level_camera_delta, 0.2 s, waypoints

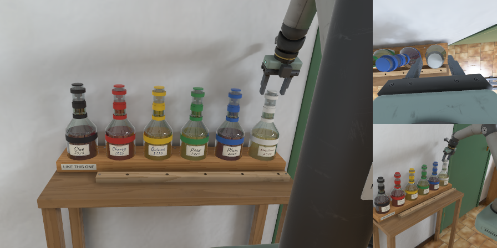R 306 204 908, -3 94 34, 99 0 10, 62. Base. Camera 1228, 2 35 94, 100 -6 0

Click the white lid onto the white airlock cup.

R501487481500500500525 B500500500
